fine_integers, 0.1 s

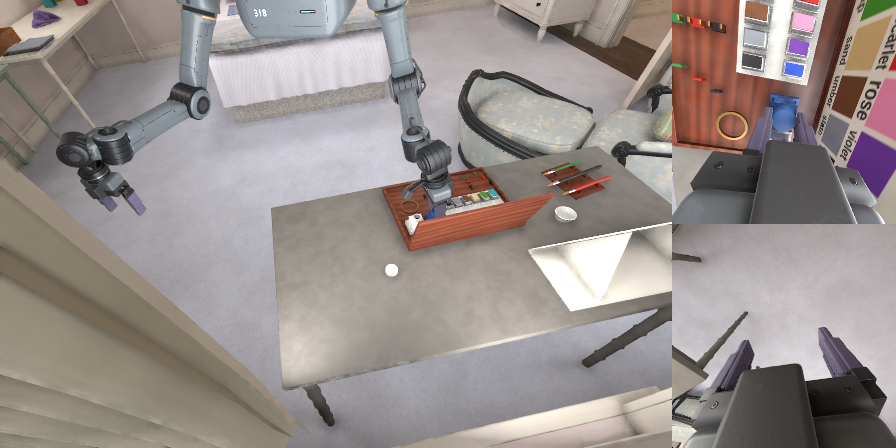R 519 -439 167, 0 0 -100, 0 -100 0, 94. L 309 459 80, -9 19 -98, 91 42 0, 33. Base. Camera 992 375 789, -62 -22 -75, -23 97 -9
51924,-43869,16679,-31414,1,1,9400,30869,45935,7985,-15896,-24955,-1665,3261,0,0,0

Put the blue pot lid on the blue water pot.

51925,-43877,16686,-31415,0,0,9400,30870,45938,7979,-15899,-24961,-1665,4462,7,6,-1
